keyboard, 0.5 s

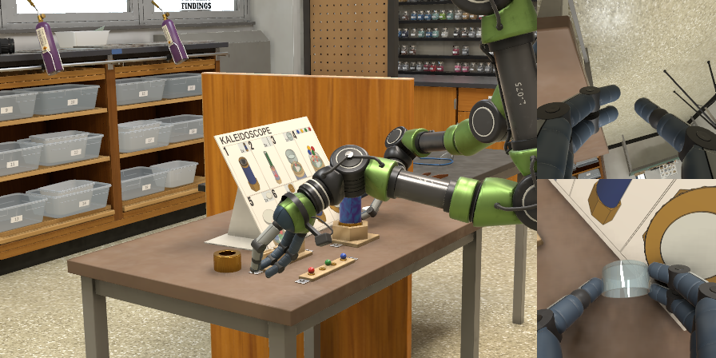R 205 514 2179, -75 66 -4, -30 -28 91, 41, tips 0 -31 146, 12 29 147, -12 28 147. L -20 448 1502, -54 84 9, -60 -31 -74, 14, tips 0 17 145, 12 -14 147, -12 -15 147. Base. Camera 540, 0 19 98, 100 2 0

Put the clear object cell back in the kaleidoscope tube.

R> d1 r4 x17 thumb 0 14 -4 index 0 -8 -3 middle 0 -8 -3 L> x1
